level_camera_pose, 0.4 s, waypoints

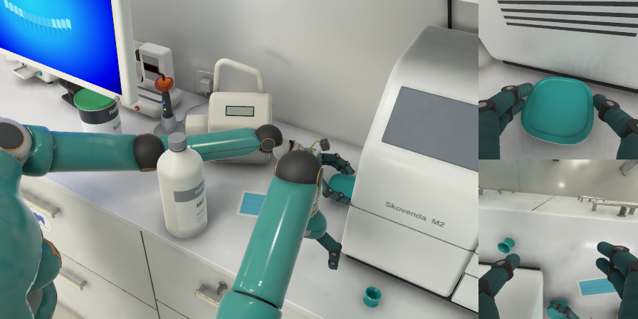R 120 674 534, 13 99 12, -91 7 40, 100, tips 0 -59 145, 12 58 146, -12 58 146. L 270 761 829, 86 50 -15, -22 9 -97, 81, tips 0 53 145, 12 -40 147, -12 -51 146. Camera 801, 0 63 77, 100 0 0
R530668384513599512409507540100t500500500i500500500m500500500 L567690457586550485478509403081t500500500i500500500m500500500

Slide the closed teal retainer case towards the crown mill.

Ri500501501m500501501 L568692460586550490484509402065t500494500m500509500
